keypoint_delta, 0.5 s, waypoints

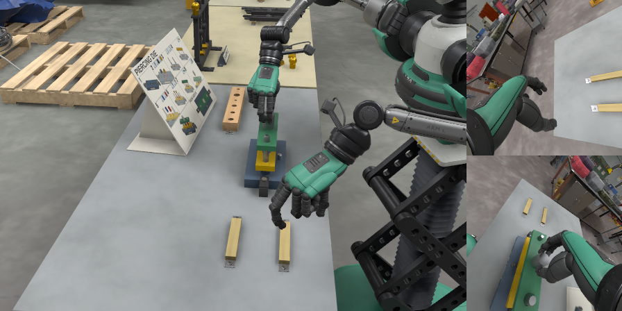R 100 616 1257, 2 100 0, -33 1 -94, 25, tips 14 25 124, 25 65 126, 6 64 125, -10 43 55, -22 42 51. L 126 568 745, 0 100 0, 94 0 34, 67, tips 15 -6 124, 24 -88 126, 7 -87 126, -10 -41 66, -21 -39 60. Base. Camera 782, 0 51 86, 100 0 0

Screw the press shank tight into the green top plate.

R503498500474501516514500484t500492500i500509500m500510500r500499501l500500502 L501499500501500499500500501t500501500i500500500m500499500r500500500l500500499 B500500500
